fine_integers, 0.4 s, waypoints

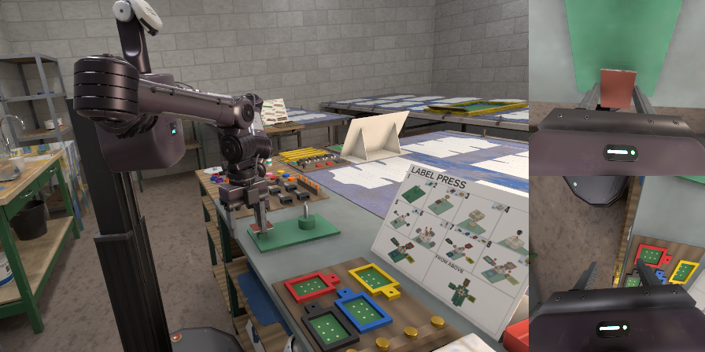R 353 -291 210, 0 0 -100, 82 57 0, 70. L 370 32 60, 0 0 -100, 30 -95 0, 57. Base. Camera 429 -1051 575, -3 96 -29, 100 0 -9
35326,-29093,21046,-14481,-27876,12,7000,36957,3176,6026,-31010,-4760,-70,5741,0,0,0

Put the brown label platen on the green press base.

35332,-29142,21016,-14483,-27877,21,7000,36947,3185,5928,-31023,-4759,-58,7241,8,8,0
